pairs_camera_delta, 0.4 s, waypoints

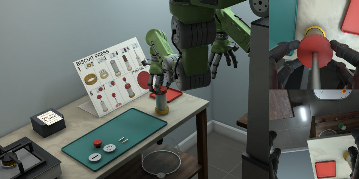R 390 -89 1704, 10 89 45, -78 35 -51, 126, tips 18 -74 147, 18 74 147, -18 74 147, -18 -74 147. L 122 -3 1797, 10 89 44, 58 -41 70, 48, tips 20 33 146, 18 -31 146, -18 -28 146, -18 31 145. Base. Camera 947, -10 -89 -45

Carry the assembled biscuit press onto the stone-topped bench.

R: position x=-1 y=+0 z=-1 rotation rx=+0.1 ry=+0.0 rz=+0.0 | L: position x=-1 y=+6 z=+2 rotation rx=+0.4 ry=+0.0 rz=-0.1 grip=-15 thumb thumb_x=-1 thumb_y=-28 thumb_z=-9 index index_x=+0 index_y=+39 index_z=-16 middle middle_x=+0 middle_y=+39 middle_z=-17 ring ring_x=+0 ring_y=-38 ring_z=-15 | base forward=+0 left=+0 turn_left=+0.0
